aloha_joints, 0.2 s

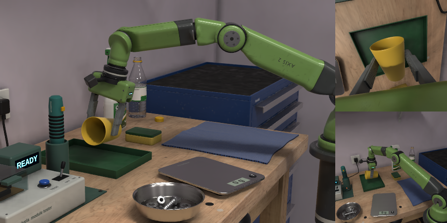R joints -24 61 38 -21 80 88, 569 264 975, 20 13 -97, 98 3 21, 67. Camera -223 1440 1359, 44 -87 -23, -89 -46 2
[-0.422, 1.056, 0.669, -0.362, 1.393, 1.541, 0.64]

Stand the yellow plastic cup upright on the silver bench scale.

[-0.356, 1.000, 0.779, -0.145, 1.454, 1.300, 0.55]
